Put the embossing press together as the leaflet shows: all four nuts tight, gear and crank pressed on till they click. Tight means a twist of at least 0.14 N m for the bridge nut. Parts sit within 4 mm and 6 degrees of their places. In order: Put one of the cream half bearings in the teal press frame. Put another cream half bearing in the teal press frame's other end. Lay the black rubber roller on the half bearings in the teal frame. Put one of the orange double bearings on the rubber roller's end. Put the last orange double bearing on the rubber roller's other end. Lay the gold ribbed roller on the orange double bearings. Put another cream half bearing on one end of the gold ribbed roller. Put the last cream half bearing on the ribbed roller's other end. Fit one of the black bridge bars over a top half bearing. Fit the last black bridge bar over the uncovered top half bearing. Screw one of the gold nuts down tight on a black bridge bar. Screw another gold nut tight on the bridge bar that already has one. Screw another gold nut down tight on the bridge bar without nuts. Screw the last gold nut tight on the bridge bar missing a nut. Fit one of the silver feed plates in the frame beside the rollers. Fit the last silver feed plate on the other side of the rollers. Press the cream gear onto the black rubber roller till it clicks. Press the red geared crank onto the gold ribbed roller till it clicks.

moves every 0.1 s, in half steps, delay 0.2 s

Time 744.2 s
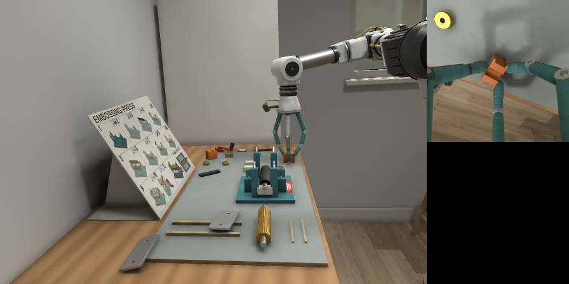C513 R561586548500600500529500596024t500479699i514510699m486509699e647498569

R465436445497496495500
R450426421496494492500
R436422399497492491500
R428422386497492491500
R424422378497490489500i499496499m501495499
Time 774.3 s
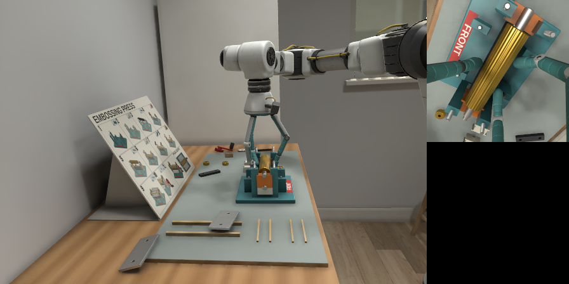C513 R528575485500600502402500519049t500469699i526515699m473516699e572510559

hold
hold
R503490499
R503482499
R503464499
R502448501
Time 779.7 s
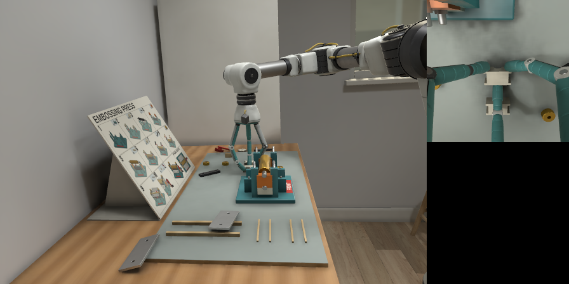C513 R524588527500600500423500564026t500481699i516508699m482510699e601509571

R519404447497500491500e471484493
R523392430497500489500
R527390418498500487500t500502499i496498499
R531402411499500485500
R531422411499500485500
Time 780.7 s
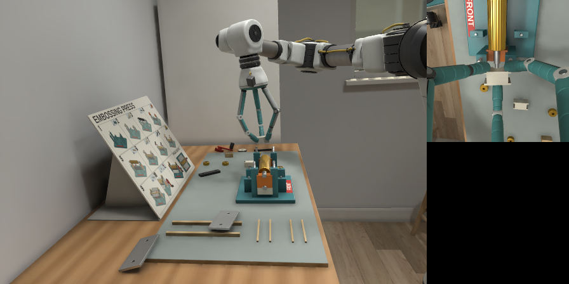C513 R532560504512599498424511564025t500481699i516508699m482510699e586506566

R504502495
hold
hold
hold
R501500498i496501499
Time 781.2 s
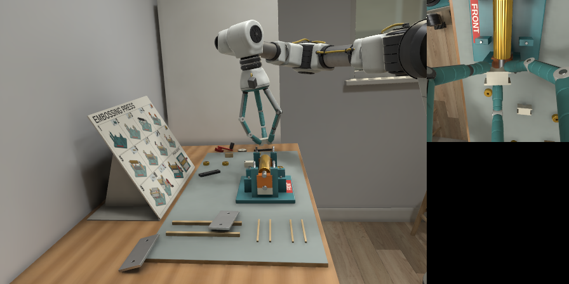C513 R533561501514599498424512564025t500481699i516508699m482510699e584506565

R499504497502502501500
R499512497
R499518497
R501522498502502501500
R503522497
R503518497
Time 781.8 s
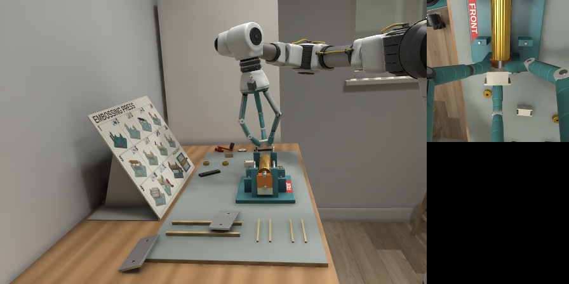C513 R533562501514599498425512565026t500481699i516508699m482510699e584507565

R503512499
R501506498
R498502499
R499500497501500503500
R501500498502500507500
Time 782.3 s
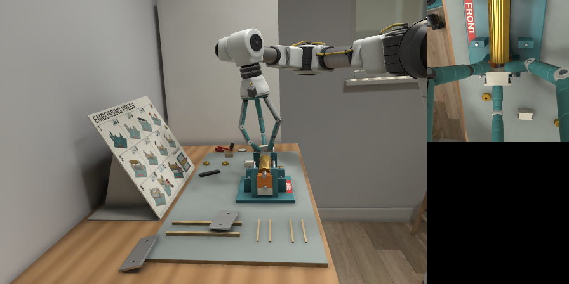C513 R533566501514599499425511565025t500481699i516508699m482510699e584508565

R505502497503500511500
R508502496503500516500
R508504496503500518500
R508506496503500516500
R508506496502500513500
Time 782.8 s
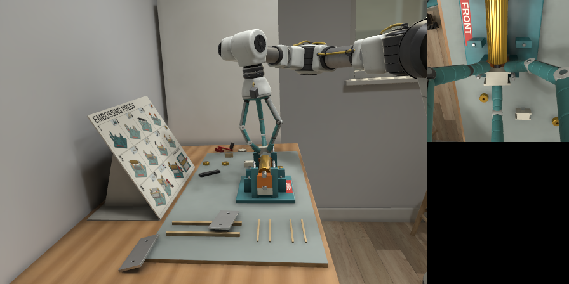C513 R532567502509600500425507566025t500481699i515508699m481510699e586507566

R505506497
R505504497
hold
hold
hold
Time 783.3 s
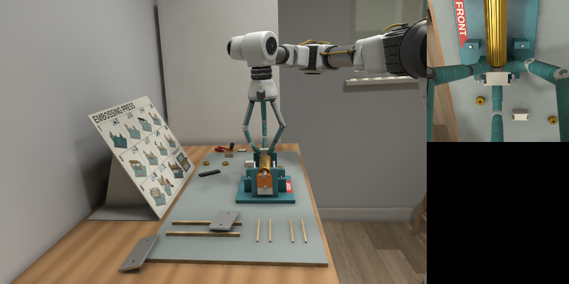C513 R533568501501600501425500566025t500481699i515508699m481510699e589507567

hold
R503502497
R503506497t500501500m508498498
R503510499
R501508498
R501506498i497500499m505497499
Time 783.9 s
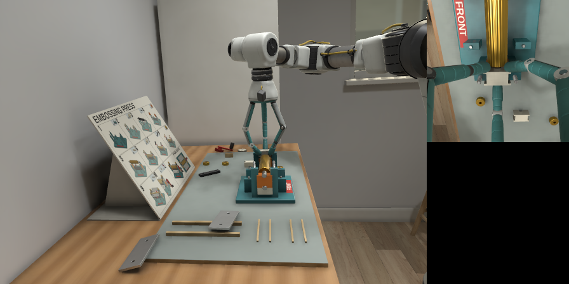C513 R533570501501600501425500566025t500481699i515508699m482510699e590507567

Rt500501500i499500500m502499500
Rt500499500i500501500m499500500
R503500497t500498500i501501500m499501500
Rt500497500i502501500m498501500
Rt500497500i502502500m498501500
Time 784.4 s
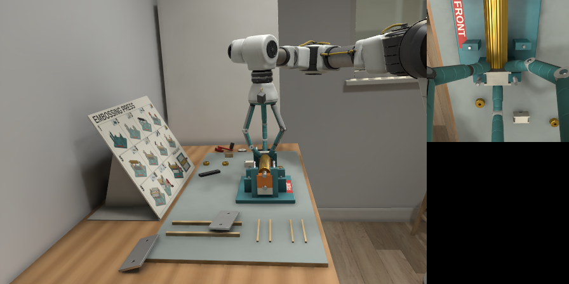C513 R533571501500600501425500566027t500481699i516508699m481511700e590508567

Rt500495500i505504500m496502500
Ri505504500
Rt500497501m498501500
Rt500498501
hold
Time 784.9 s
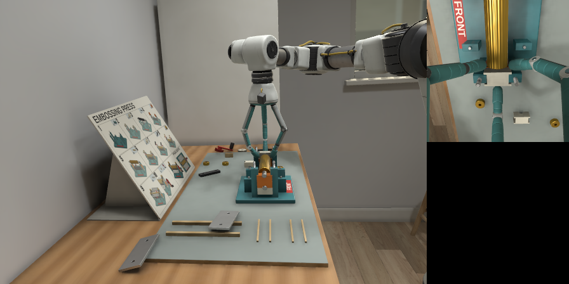C513 R533571501500600501425500566039t500475699i522512699m476513700e590508568

hold
R501490498
R503480499
R501462504499504502500e510484503
R500448513499510502500t500498500i502502501m499501500
R496448537499526502500
R493462561500544500500
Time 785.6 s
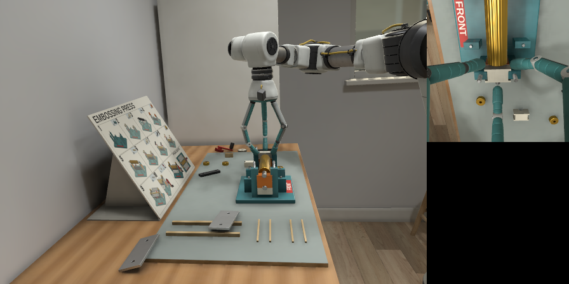C513 R533568502500600501425500566041t500473700i523513699m476513700e590507568

R489496591500566500500i501500500
R486528613500582500500
R483558629500592500500
R483574635500596500500
R483576629499590502500
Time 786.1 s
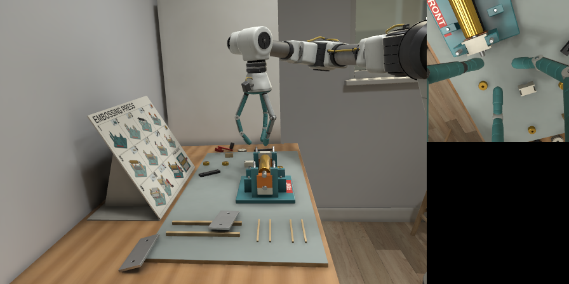C513 R531565517500600500455500589044t500471700i525514700m475514700e598505570

R487570616501582503500
R490554587501562503500
R495538559502544501500
R498520533502524501500
R499508515502512501500
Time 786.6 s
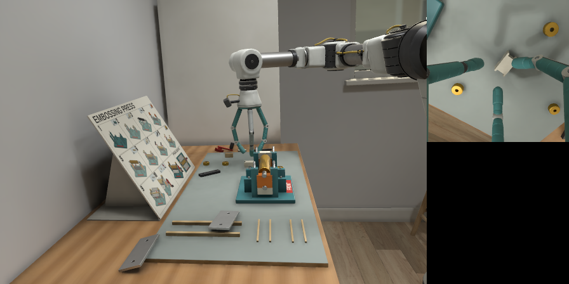C513 R527579540500600499510501600044t500471700i525514700m475514700e610506572

hold
hold
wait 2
R501502498
R501508498
R501516498
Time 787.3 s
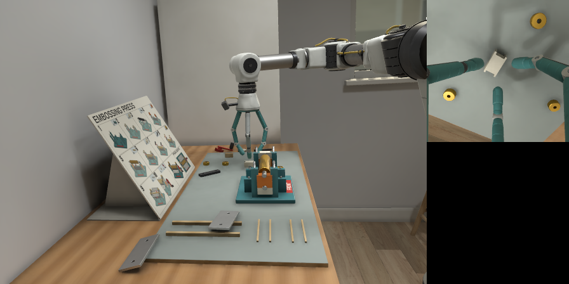C513 R527581543500600500517500598044t500471700i525514700m475514700e611506572

R501524496
R501528496
R501528496
R501522498
R501516498
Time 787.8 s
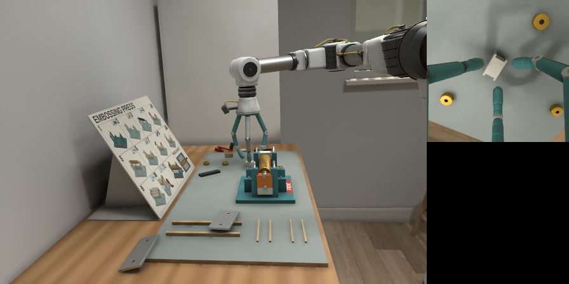C513 R527585543500600500517500598044t500471700i525514700m475514700e611506572

hold
hold
hold
Rt500504500i497498500m503498500
Rt500509500i492496500m508495500
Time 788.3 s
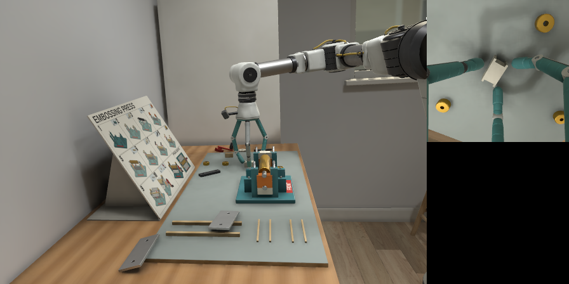C513 R526589543500600500517500598044t500471700i525514700m475514700e610507572

Rt500503499i496498499m504498499
Rt500505498i493496498m507496498
Rt500504500i497498500m504498500
Rt500503500i497498500m503498500
Rt500503499i497498499m503498499
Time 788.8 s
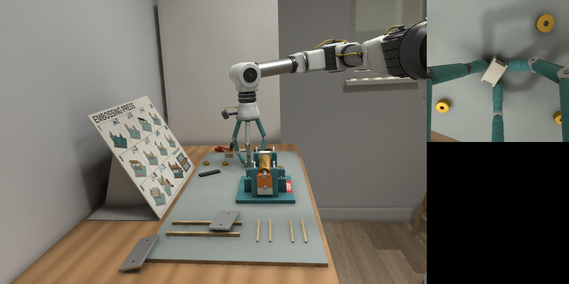C513 R526589543500600500517500598031t500477699i519511699m482511699e610507572

Rt500505498i495496498m505496498
hold
Rm503496499
Ri498497500
hold
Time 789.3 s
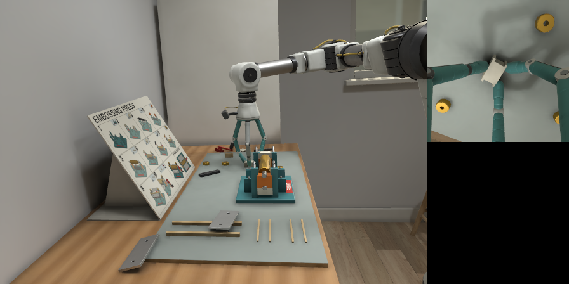C513 R526589543500600500517500598024t500479699i515509698m486510699e610507572

hold
R503490497i499497499m501496499
R502480494
R501462484
R502444469498500499500
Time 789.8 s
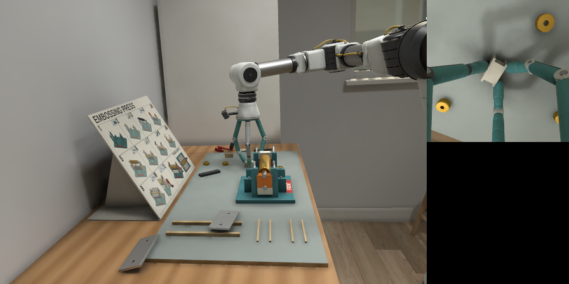C513 R527588543500600500517500598025t500479699i515509699m485509699e610507572

R500424443499500497500
R499410418497500495500
R501402395497500495500
R501398380498500493500e427494487
R502402370498500493500e414490480
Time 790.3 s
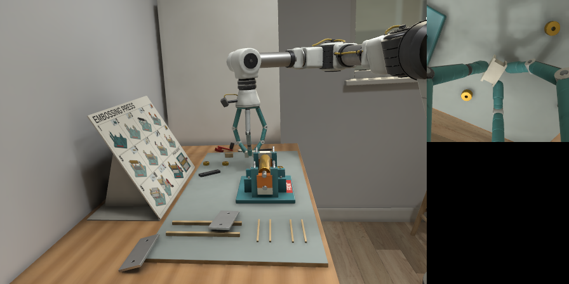C513 R526576534501600499517501598025t500479699i515509699m485509699e607506572

R502412364498500493500i500496500m501496500e402488472
R503432356499500491500e397492468
R503450349497500491500e386496456
R501472343499500491500e380500448
R500486338499500491500e379502439
